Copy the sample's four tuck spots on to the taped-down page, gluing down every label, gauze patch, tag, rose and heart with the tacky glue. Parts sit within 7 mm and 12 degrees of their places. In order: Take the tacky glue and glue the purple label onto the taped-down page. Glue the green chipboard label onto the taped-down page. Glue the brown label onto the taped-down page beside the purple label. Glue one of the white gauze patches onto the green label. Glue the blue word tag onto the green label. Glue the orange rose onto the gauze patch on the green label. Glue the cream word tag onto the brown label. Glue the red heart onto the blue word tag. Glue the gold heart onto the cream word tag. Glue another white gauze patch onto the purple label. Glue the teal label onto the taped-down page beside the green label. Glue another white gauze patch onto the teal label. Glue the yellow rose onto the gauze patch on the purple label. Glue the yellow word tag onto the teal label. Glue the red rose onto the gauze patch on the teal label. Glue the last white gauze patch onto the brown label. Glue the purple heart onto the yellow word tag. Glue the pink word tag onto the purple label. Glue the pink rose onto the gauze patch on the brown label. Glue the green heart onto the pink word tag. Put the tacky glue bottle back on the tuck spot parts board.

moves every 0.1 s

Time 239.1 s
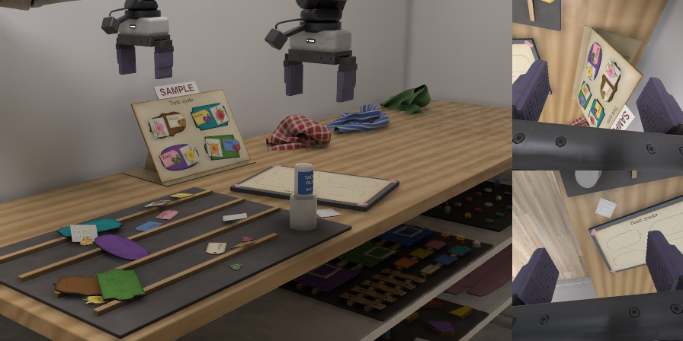C515 R527550570500600500423500563094e549488493 L445548625500600500423500563094e379500576

hold
R499500499500499500500
R493501496499495500500
R484504490499488499500
R472506482498480498500e496509494
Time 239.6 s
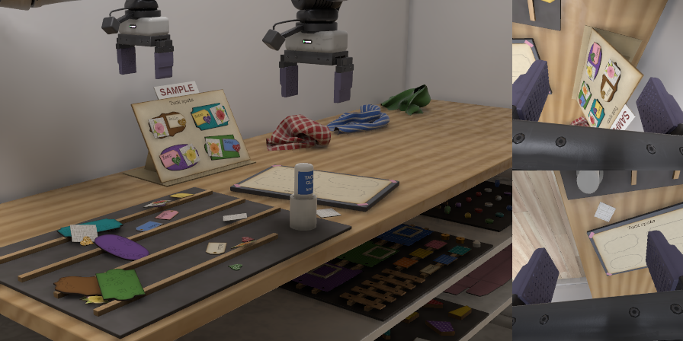C515 R524550568500600499418501557094e549489493 L445548625500600500423500563094e379500576

R463507474497472498500e494513492
R453507466496465498500e492515490
R447507459496460499500e492516489
R442505451496456499500e491517487
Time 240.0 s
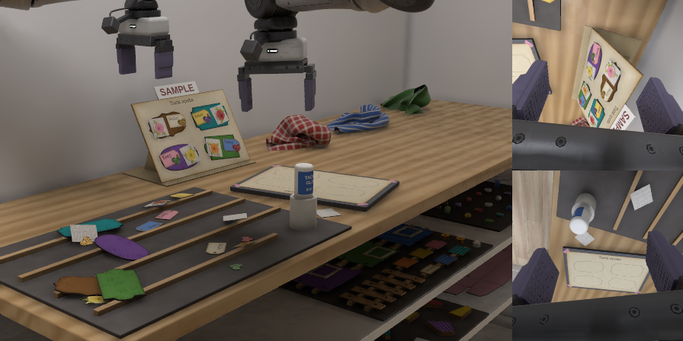C515 R506553555505600496401505514094e547494489 L445548625500600500423500563094e379500576

R441501445496453500500e490518485
R441496441497451501500e489518484
R444492439498452502500e489518483
R448488438498454503500e489517483
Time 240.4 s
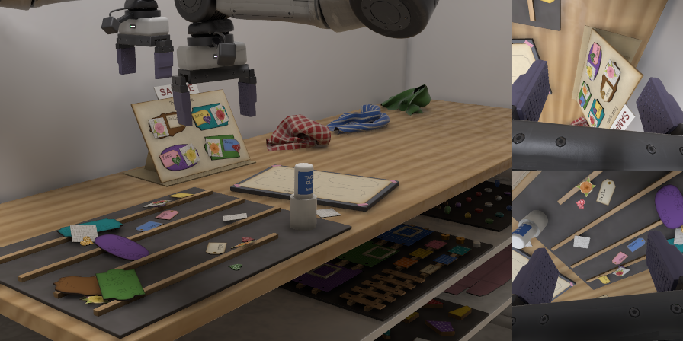C515 R482552532507600497414504449094e542502482 L444548624500600500423500563094e379500576

R455484441499457504500e490515484
R462483446500462504500e491513485
R470483453500468504500e492512487
R477484462500474503500e493509489
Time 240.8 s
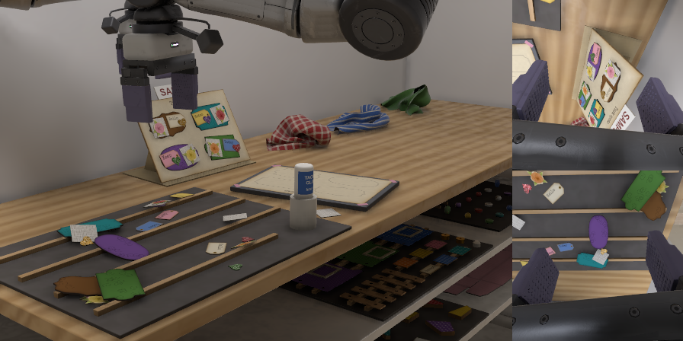C515 R466545509503600499454501411094e539507476 L445548624500600500423500563094e379500576

R485487473500481503500e495507492
R491492483500489502500e497504495
R496497492500495501500
hold
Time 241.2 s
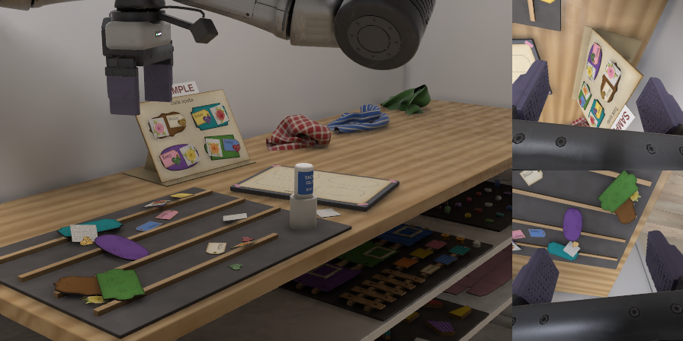C515 R461541501500600500472500404094e537509474 L445548624500600500423500563094e379500576

hold
hold
L501501498
L507507489500504501500
L519518468499512502500e510513489
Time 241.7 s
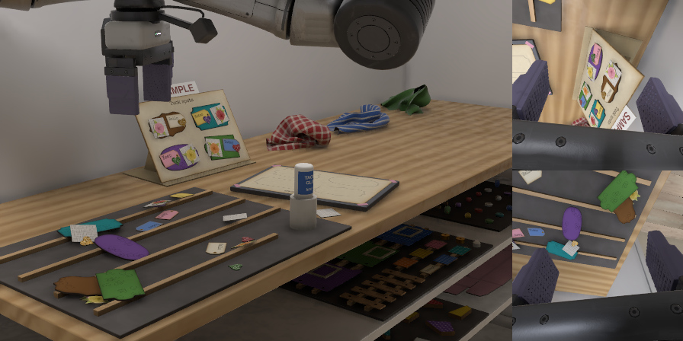C515 R461541501500600500472500404094e537509474 L445549623500600500424500565094e379500575

L533529442498521504500e518522479
L545535418498529504500e525529469
L552533401498534502500e529532462
L553525392499536500500e530531456
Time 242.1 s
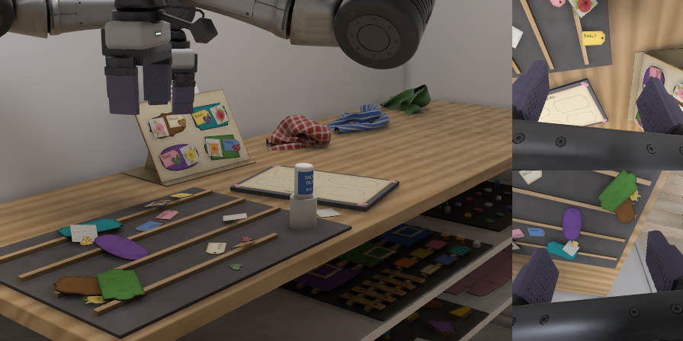C515 R461541501500600500472500404094e537509474 L462562593495600499453499588094e388511564

L549514393499534498500e529527455
L542503405500529496500e525521459
L532497427500522496500e519515468
L519496455500513497500e512509479
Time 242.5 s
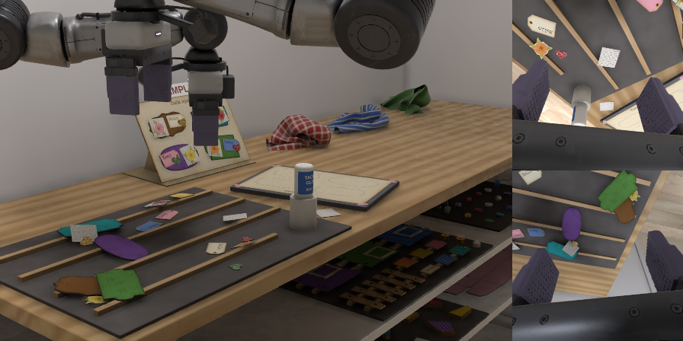C515 R461541501500600500472500404094e537509474 L479565554498600501493499600094e399520548

L508498481499506498500
R500500501 L501500496
hold
hold
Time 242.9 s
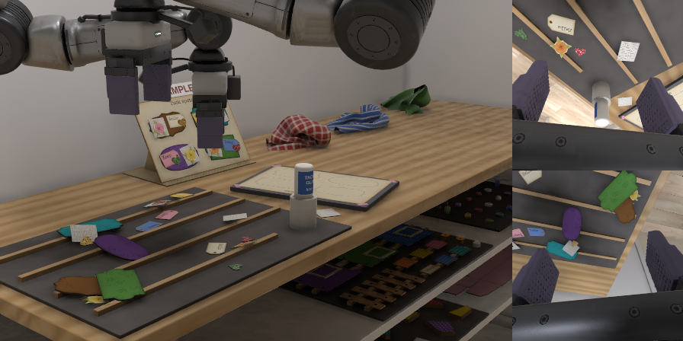C515 R461541501500600500472500404094e537509474 L482564549500600500498500600094e400521545

hold
B501500503
B504500508
B508500516
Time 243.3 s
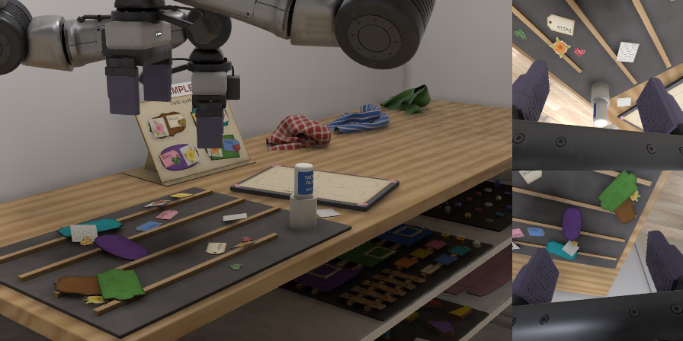C515 R461541502500600500473500404094e538509475 L481564550500600500497500600094e400521545

B512500523
B516500530
B520499536
B524498543
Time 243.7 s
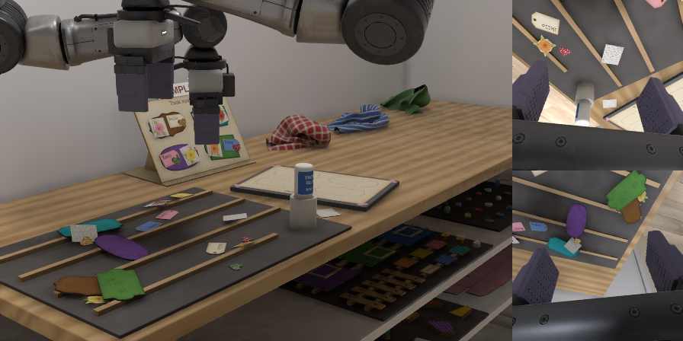C515 R463541508500600500480500402094e541509487 L478564558500600500489500599094e398521546

B528497549
B532496555
B536494560
B540492565
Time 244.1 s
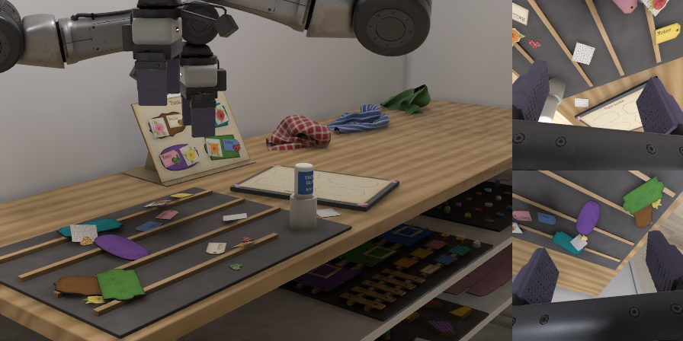C515 R466541520500600500496500400094e546509511 L474564571500600500474500597094e396521548

B544489570
B547486575
B550482578
B553478581
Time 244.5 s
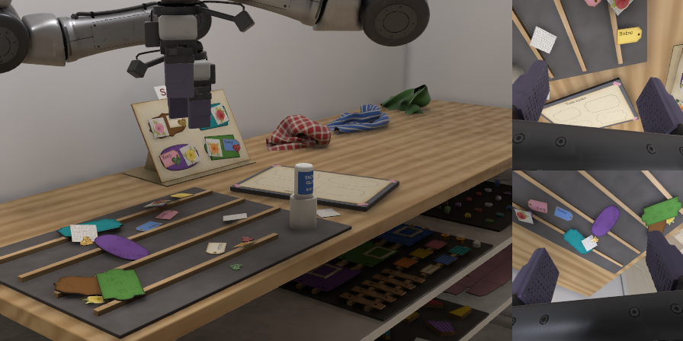C515 R471541536500600500516500401094e551509545 L468564588500600500455500589094e397521549

B554473584
B555469587
B554465589
B553460590
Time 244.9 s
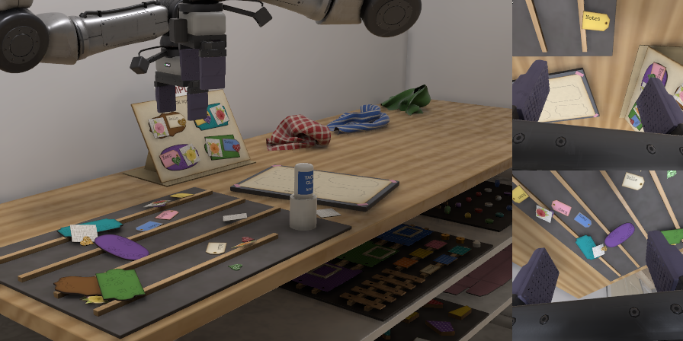C515 R479541556500600500540500408094e555509583 L463564606500600500434500575094e403521550

B551456590
B549453590
B546451590
B542449589
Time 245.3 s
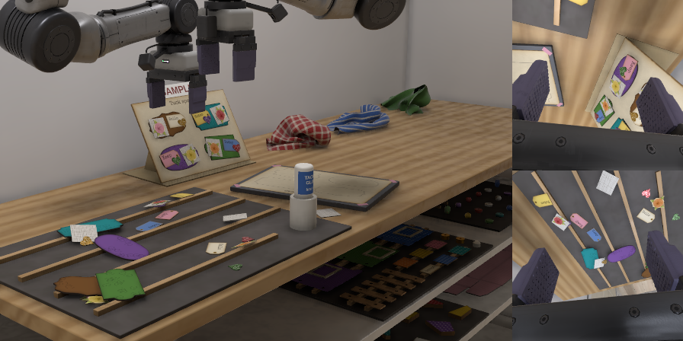C515 R488541574500600500562500421094e554509620 L460564619501600500417500556094e416521550

B537448587
B531447585
B527448583
B523450579
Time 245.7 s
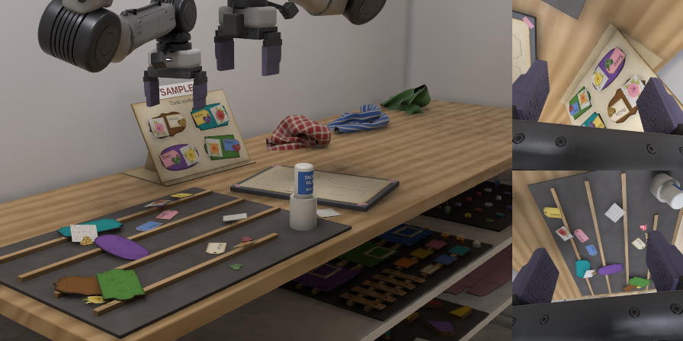C515 R497542589500600500579500439094e550509650 L459564626501600500406501535094e433521548

B519453575
B514455571
B511458567
B508462562
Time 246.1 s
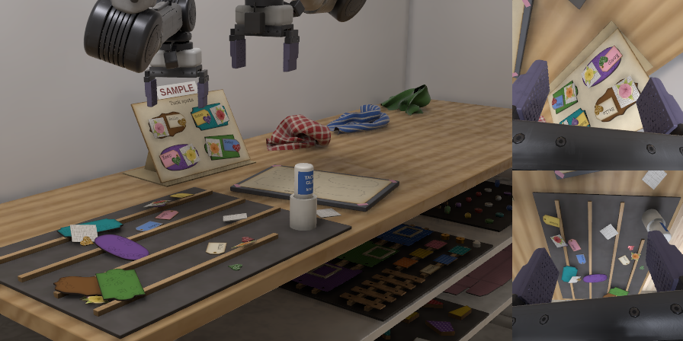C515 R504541600500600500590500456094e544509670 L460564628501600500401501515094e450521546

B506466556
B503471550
B502475544
B501479538
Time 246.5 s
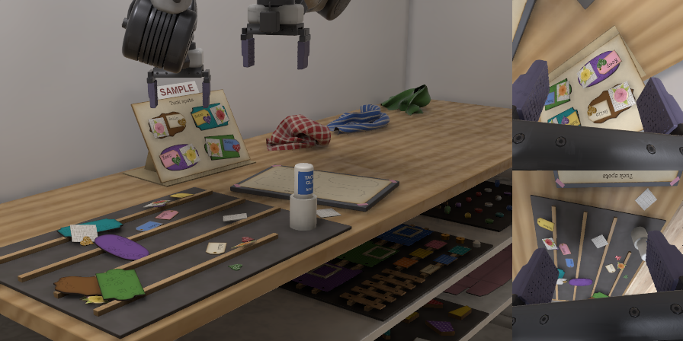C515 R509541605500600500595500470094e538509681 L461564626500600500400500500094e464521545

B500483532
B500487525
B500490518
B500494510
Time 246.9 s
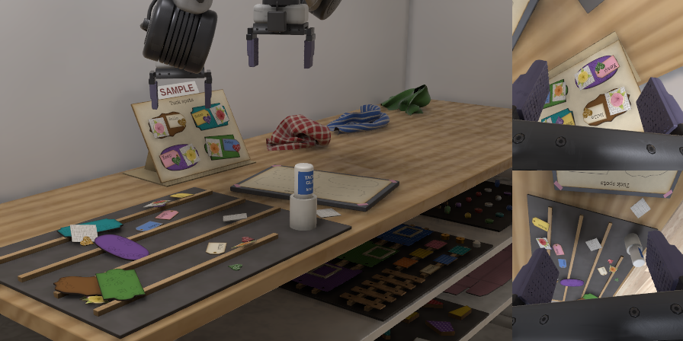C515 R511541608500600500597500477094e534509685 L462564625500600500400500492094e471521544

hold
hold
hold
hold
